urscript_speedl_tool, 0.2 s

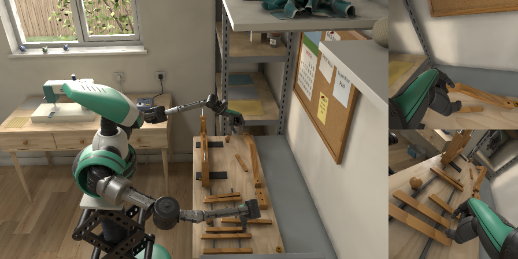R 181 1124 1030, 0 100 0, 1 0 100, 16, tips 15 25 125, 15 69 125, 6 44 74, -10 41 66, -22 39 59. L 217 969 1565, 27 86 -44, -87 2 -50, 22, tips 15 -21 124, 15 -73 126, 6 -43 74, -10 -40 66, -21 -39 60. Base. Camera 1185, -2 52 85, 100 3 0

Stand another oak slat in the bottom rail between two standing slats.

speedl(in_tool([0.000, 0.000, 0.000, 0.00, 0.00, 0.00]), a=5) # right
rq_move(212) # right
set_thumb([0.000, 0.000, 0.000]) # right
set_index([0.000, 0.000, 0.000]) # right
set_middle([0.000, 0.000, 0.000]) # right
set_ring([0.000, 0.000, 0.000]) # right
set_little([0.000, 0.000, 0.000]) # right
speedl(in_tool([-0.163, -0.022, 0.181, -0.24, -0.03, 0.35]), a=5) # left
rq_move(195) # left
set_thumb([0.000, 0.000, 0.000]) # left
set_index([0.000, 0.000, 0.000]) # left
set_middle([0.000, 0.000, 0.000]) # left
set_ring([0.000, 0.000, 0.000]) # left
set_little([0.000, 0.000, 0.000]) # left
set_base([0.000, 0.000, 0.00])
